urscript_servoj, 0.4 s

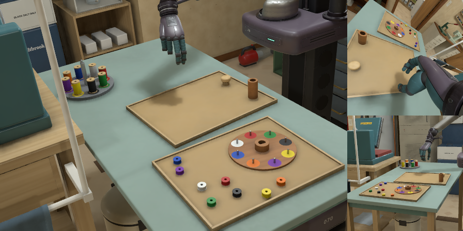R joints 74 46 63 116 -5 38 -85, 425 -47 919, 0 -1 -100, 37 93 0, 40, tips 15 19 125, 23 74 125, 6 74 125, -10 40 66, -21 39 60. Torso joints 676. Base. Camera 1058 1156 1501, -38 -77 -51, -87 49 -10
servoj([1.2998, 0.7999, 1.1043, 2.0201, -0.0882, 0.6706, -1.4838])
rq_move(149)
set_thumb([0.015, 0.019, 0.125])
set_index([0.023, 0.074, 0.125])
set_middle([0.006, 0.074, 0.125])
set_ring([-0.010, 0.040, 0.066])
set_little([-0.021, 0.039, 0.060])
set_torso([0.676])
set_base([0.000, 0.000, 0.0000])

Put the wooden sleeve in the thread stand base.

servoj([1.2674, 0.7595, 1.2393, 2.2396, -0.1067, 0.6834, -1.5921])
set_ring([-0.010, 0.040, 0.065])
set_little([-0.021, 0.039, 0.059])
set_base([0.000, 0.000, -0.0001])
